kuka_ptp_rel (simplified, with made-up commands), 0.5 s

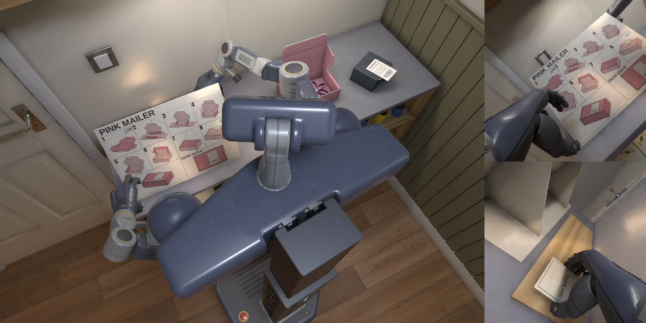R joints 14 76 -90 22 124 -70 -87, 643 -114 866, 1 1 -100, 9 100 1, 72, tips 15 6 125, 21 94 126, 4 91 125, -12 90 122, -28 90 109. L joints 86 -4 -22 134 63 -103 -51, 340 291 986, 41 -14 -90, -85 29 -44, 65, tips 15 -7 124, 24 -87 125, 6 -86 125, -10 -40 66, -22 -39 60. Torso joints 592. Base. Camera -202 181 1961, 43 -21 -88, -51 -86 -4

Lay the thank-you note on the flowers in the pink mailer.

R: PTP_REL {A1 4.92, A2 5.03, A3 -1.37, A4 6.33, A5 1.47, A6 -2.45, A7 4.73}
R: GRIP(56.7)
L: PTP_REL {A1 0.00, A2 -0.07, A3 0.01, A4 -0.01, A5 -0.03, A6 0.01, A7 -0.08}
L: GRIP(64.8)
